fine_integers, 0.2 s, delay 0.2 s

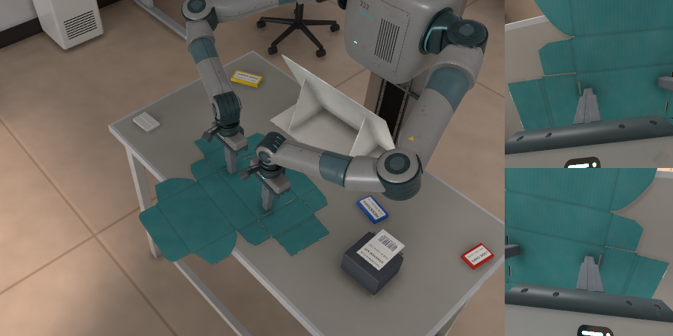R 575 -135 15, 0 5 -100, -6 -100 -5, 0. L 586 48 15, -1 -5 -100, -6 -100 5, 0. Base. Camera 1270 760 1285, -44 -50 -75, -76 65 1
57456,-13546,1549,-30874,994,103,0,58634,4759,1540,30903,-964,-122,0,0,0,0

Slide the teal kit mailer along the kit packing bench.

62312,-13424,1147,-30884,-293,-59,0,61975,4961,1152,30849,304,18,0,-1,-20,-4
